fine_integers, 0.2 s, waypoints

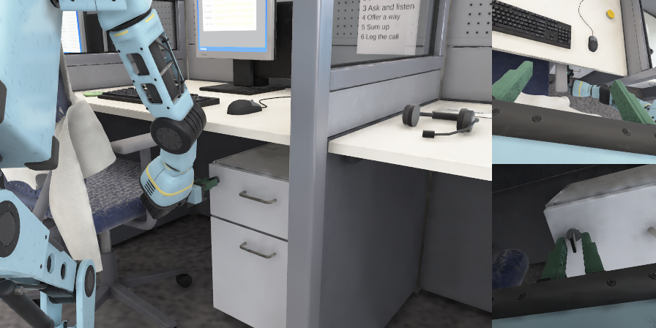R 514 -427 104, 73 -69 0, -69 -73 1, 22. L 416 -41 729, 32 -70 -63, -77 -58 26, 110. Camera -755 -415 530, 96 -9 -28, -10 -100 -1
51407,-42692,10392,17819,-6964,17690,2174,41556,-4055,72872,22213,-9435,8451,11000

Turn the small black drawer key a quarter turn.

52159,-43398,10292,17664,-7138,17553,2020,41558,-4047,72875,22220,-9442,8471,11000
